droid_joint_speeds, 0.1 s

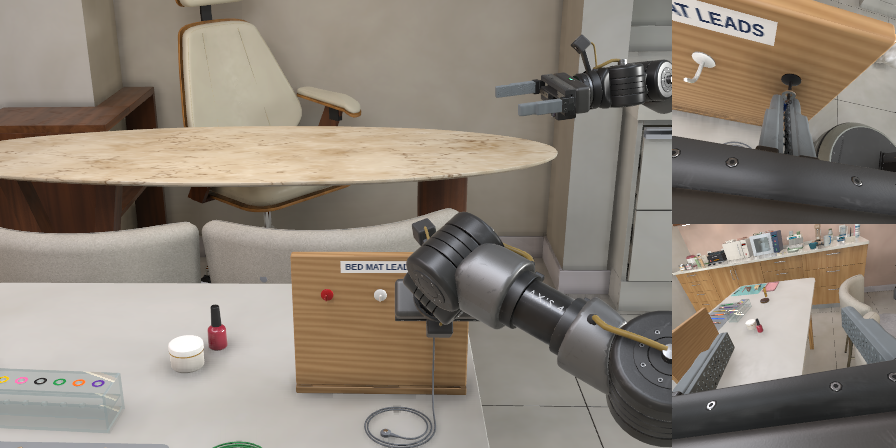R joints 8 59 0 141 -26 -32 -105, 517 -298 340, 91 41 -7, 41 -91 5, 110. L joints 51 40 -42 90 -70 7 -134, 580 175 144, 17 -78 -60, -98 -21 0, 4. Torso joints 728. Camera 426 1215 679, 25 -90 -36, -96 -26 -2

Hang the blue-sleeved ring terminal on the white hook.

[0.00, 0.00, 0.00, 0.00, 0.00, 0.00, 0.00, 0.00, 0.42, 0.07, -0.51, 0.09, -0.06, -0.11, 0.30, 1.00, 0.000]
